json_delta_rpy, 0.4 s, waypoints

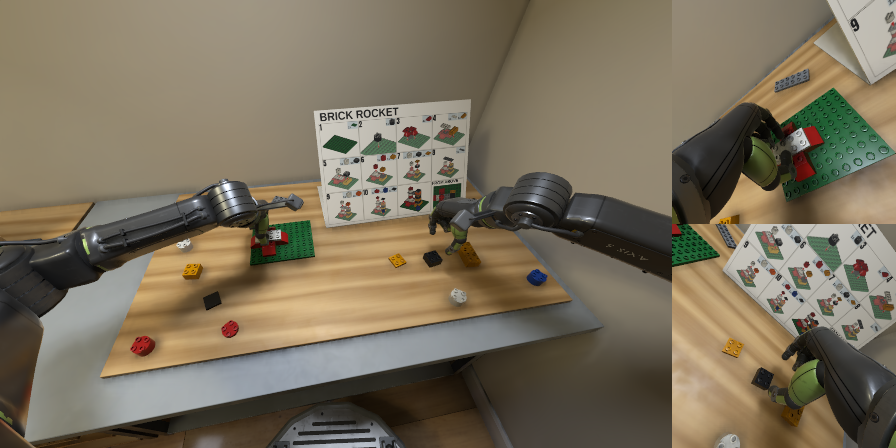R 460 -252 95, 0 1 -100, 96 29 0, 29, tips 15 17 124, 15 77 126, 7 43 74, -10 40 66, -21 39 60. L 529 160 48, -1 0 -100, -99 -14 1, 10, tips 17 -29 106, 18 -64 107, 6 -45 71, -10 -41 62, -22 -40 56. Base. Head -2 46. Camera 103 -3 524, 69 -2 -72, -3 -100 0

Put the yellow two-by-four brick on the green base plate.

{"right": {"position": {"x": 3.8, "y": -27.9, "z": 34.9}, "rotation": {"roll": 0.1, "pitch": 0.0, "yaw": -5.2}, "grip": 0.53, "thumb": {"thumb_x": 0.0, "thumb_y": -15.2, "thumb_z": 0.0}, "index": {"index_x": 0.0, "index_y": 15.0, "index_z": 0.0}, "middle": {"middle_x": 0.0, "middle_y": 0.1, "middle_z": 0.0}, "ring": {"ring_x": -0.1, "ring_y": 0.3, "ring_z": -0.3}, "little": {"little_x": 0.2, "little_y": -0.2, "little_z": -0.4}}, "left": {"position": {"x": -2.8, "y": 56.5, "z": 27.2}, "rotation": {"roll": 0.2, "pitch": 0.1, "yaw": -8.0}, "grip": 0.29, "thumb": {"thumb_x": -2.4, "thumb_y": 12.4, "thumb_z": 1.4}, "index": {"index_x": -1.4, "index_y": -12.8, "index_z": 0.2}, "middle": {"middle_x": 0.0, "middle_y": 1.4, "middle_z": 2.7}, "ring": {"ring_x": 0.0, "ring_y": 0.1, "ring_z": 3.1}, "little": {"little_x": 0.0, "little_y": 0.0, "little_z": 2.0}}, "base": {"forward": -0.1, "left": 0.0, "turn_left": 0.0}}
